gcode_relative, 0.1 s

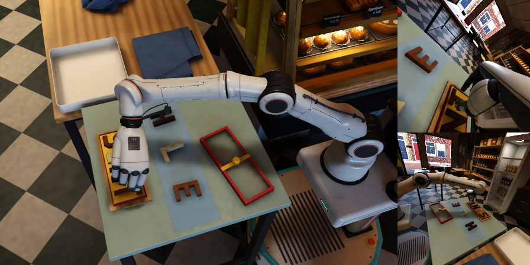R 788 -114 921, 26 8 -96, 10 99 11, 18, tips 22 38 177, 22 91 178, 9 62 105, -14 57 93, -30 56 84. Base. Camera 783 479 1995, -19 -54 -82, -95 31 2

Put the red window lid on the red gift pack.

G91 G1 X-15.2 Y0.4 Z4.9 A1.8 B1.6 C-3.7 S28.8
